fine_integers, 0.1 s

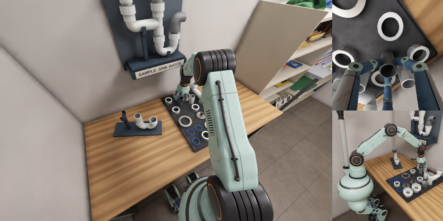R 551 -224 70, 8 0 -100, 98 18 8, 34, tips 0 -23 147, 22 13 146, -22 13 146. Base. Camera 42 174 708, 56 -30 -78, -47 -88 0
55137,-22428,6967,19757,23606,809,3394,0,-2336,14663,2214,1275,14636,-2230,1335,14626,0,0,0

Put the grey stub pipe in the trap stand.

55163,-22383,7164,19757,23606,809,1711,0,1012,12516,-1929,-1067,11194,1912,-1110,11281,-20,5,0
